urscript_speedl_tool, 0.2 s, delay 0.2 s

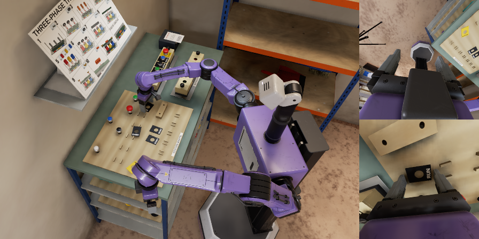R -146 1373 1100, 1 100 1, -46 1 -89, 72. L -77 1077 443, 0 100 0, -18 0 98, 94. Base. Camera 1397, 2 81 59, 100 -3 0

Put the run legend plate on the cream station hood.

speedl(in_tool([-0.001, -0.001, 0.002, -0.04, 0.01, 0.00]), a=5) # right
rq_move(118) # right
speedl(in_tool([0.000, 0.000, 0.000, 0.00, 0.00, 0.00]), a=5) # left
rq_move(0) # left
set_base([0.000, 0.000, 0.00])
